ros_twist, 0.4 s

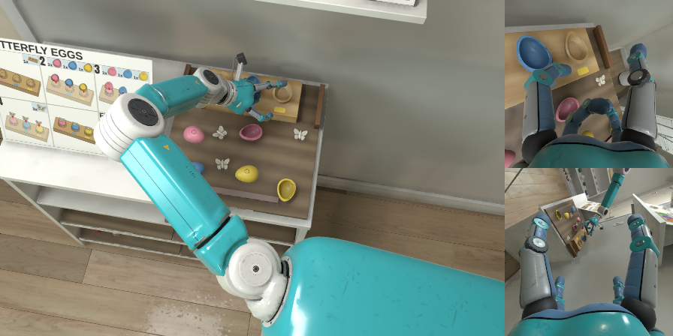R 426 -189 382, -9 95 -29, 90 20 38, 126, tips 0 -73 123, 72 0 123, 0 72 123, -72 0 123. L 519 363 128, 42 -57 -71, 42 -57 71, 45, tips 0 76 123, 41 0 124, 0 17 79, -41 0 123. Base. Camera -126 234 1221, 39 9 -92, 26 -97 1

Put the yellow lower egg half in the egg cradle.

right_twist: {linear: {x: 0.000, y: 0.000, z: 0.000}, angular: {x: 0.00, y: 0.00, z: 0.00}}
right_gripper: {position: 0.126}
right_thumb: {thumb_x: 0.000, thumb_y: 0.000, thumb_z: 0.000}
right_index: {index_x: 0.000, index_y: 0.000, index_z: 0.000}
right_middle: {middle_x: 0.000, middle_y: 0.000, middle_z: 0.000}
right_ring: {ring_x: 0.000, ring_y: 0.000, ring_z: 0.000}
left_twist: {linear: {x: -0.176, y: -0.100, z: 0.006}, angular: {x: 0.00, y: 0.00, z: -1.10}}
left_gripper: {position: 0.045}
left_thumb: {thumb_x: 0.000, thumb_y: 0.000, thumb_z: 0.000}
left_index: {index_x: 0.000, index_y: 0.000, index_z: 0.000}
left_middle: {middle_x: 0.000, middle_y: 0.000, middle_z: 0.000}
left_ring: {ring_x: 0.000, ring_y: 0.000, ring_z: 0.000}
cmd_vel: {linear: {x: 0.000, y: 0.000}, angular: {z: 0.000}}
